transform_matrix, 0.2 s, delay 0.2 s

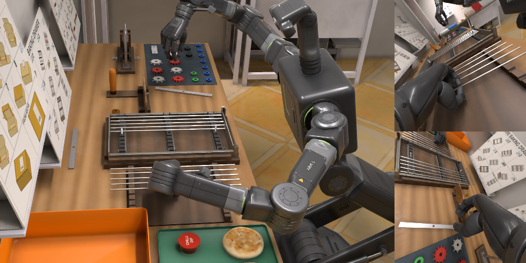R 473 -332 971, 0 0 -100, 63 77 0, 22, tips 15 28 124, 24 65 125, 6 65 125, -10 40 66, -21 40 59. L 516 257 835, -16 -26 -95, -1 97 -26, 0, tips 17 -37 105, 19 -52 107, 6 -43 71, -10 -41 63, -21 -39 57. Base. Camera 639 1454 1803, -12 -83 -54, -99 11 5
right matrix: -0.774 0.634 0.000 0.473 0.634 0.774 0.002 -0.332 0.001 0.002 -1.000 0.971; gripper: 0.022; thumb: 0.015 0.028 0.124; index: 0.024 0.065 0.125; middle: 0.006 0.065 0.125; ring: -0.010 0.040 0.066; little: -0.021 0.040 0.059
left matrix: -0.986 -0.009 -0.165 0.516 0.034 0.965 -0.258 0.257 0.161 -0.261 -0.952 0.835; gripper: 0.000; thumb: 0.017 -0.037 0.105; index: 0.019 -0.052 0.107; middle: 0.006 -0.043 0.071; ring: -0.010 -0.041 0.063; little: -0.021 -0.039 0.057
base: 0.000 0.000 0.000

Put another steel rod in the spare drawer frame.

right matrix: -0.774 0.634 0.000 0.473 0.634 0.774 0.002 -0.332 0.001 0.001 -1.000 0.971; ring: -0.010 0.041 0.065; little: -0.022 0.039 0.059
left matrix: -0.986 -0.009 -0.165 0.516 0.034 0.965 -0.259 0.257 0.161 -0.261 -0.952 0.865; thumb: 0.018 -0.041 0.104; index: 0.019 -0.049 0.105; middle: 0.006 -0.044 0.066; ring: -0.010 -0.040 0.059; little: -0.021 -0.039 0.055
